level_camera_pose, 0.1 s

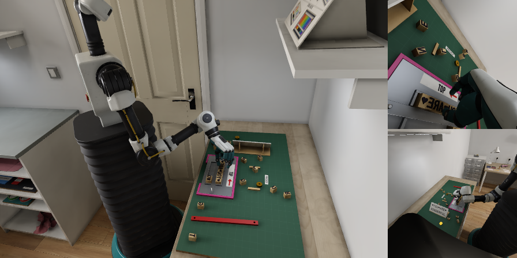R 75 722 849, -16 94 -31, 88 0 -47, 17, tips 15 24 124, 16 70 126, 6 43 73, -10 42 65, -22 39 59. Base. Camera 789, -4 52 85, 100 9 0
R519680462484594469588500453017t500500500i500500500m500500500r500500500l500500500 B500500500

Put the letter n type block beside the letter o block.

R533681472478594473577500436017i500499500m500500501r500499501
